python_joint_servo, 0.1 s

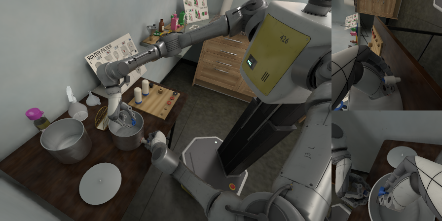R joints 62 19 -53 66 91 -75 4, 636 51 159, -61 8 -79, 48 83 -29, 7, tips 16 34 134, 17 65 135, 7 49 68, -11 46 60. L joints 53 53 -101 97 3 10 -8, 560 95 45, 58 -37 -73, 53 85 0, 14, tips 16 -35 134, 26 -67 135, 7 -65 135, -11 -47 60. Torso joints 785. Base. Camera 572 485 710, -13 -67 -73, -99 10 9
right.servo_j([1.087, 0.324, -0.922, 1.143, 1.592, -1.310, 0.062])
right.gripper.move(0.007)
right.move_thumb(0.016, 0.034, 0.134)
right.move_index(0.017, 0.065, 0.135)
right.move_middle(0.007, 0.049, 0.068)
right.move_ring(-0.011, 0.046, 0.060)
left.servo_j([0.928, 0.925, -1.754, 1.692, 0.059, 0.182, -0.134])
left.gripper.move(0.014)
left.move_thumb(0.016, -0.035, 0.134)
left.move_index(0.026, -0.067, 0.135)
left.move_middle(0.007, -0.065, 0.135)
left.move_ring(-0.011, -0.047, 0.060)
torso.move(0.785)
base.move(0.000, 0.000, 0.000)

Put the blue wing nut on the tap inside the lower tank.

right.servo_j([1.083, 0.319, -0.930, 1.139, 1.581, -1.304, 0.060])
right.gripper.move(0.000)
right.move_thumb(0.016, 0.046, 0.130)
right.move_index(0.019, 0.053, 0.131)
left.servo_j([0.932, 0.924, -1.757, 1.725, 0.042, 0.104, -0.129])
left.gripper.move(0.000)
left.move_thumb(0.018, -0.054, 0.128)
left.move_index(0.024, -0.053, 0.130)
left.move_middle(0.007, -0.060, 0.133)
